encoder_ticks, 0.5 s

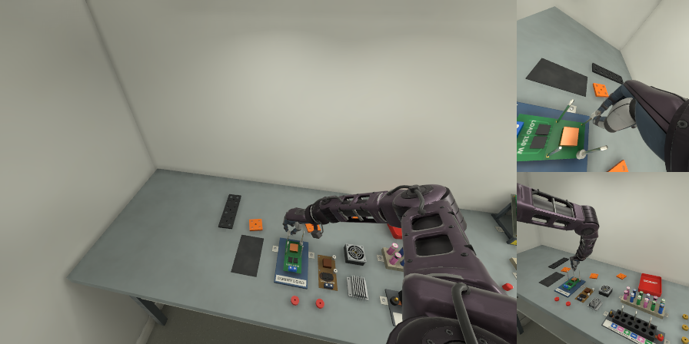R joints 63 58 -111 69 -14 18 96, 490 -320 88, 1 13 -99, 85 52 7, 0, tips 13 31 104, 14 49 105, 6 37 55, -9 35 49, -18 35 44. Torso joints 879. Base. Camera 128 -38 758, 69 -30 -66, -41 -91 0
2764,2711,781,2829,1884,2249,3141,0,13,31,104,14,49,105,6,37,55,-9,35,49,-18,35,44,879,0,0,2048

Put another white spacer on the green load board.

2650,2646,877,2699,1924,2293,3058,0,14,36,102,14,44,103,6,37,56,-9,35,49,-17,35,44,879,0,0,2048
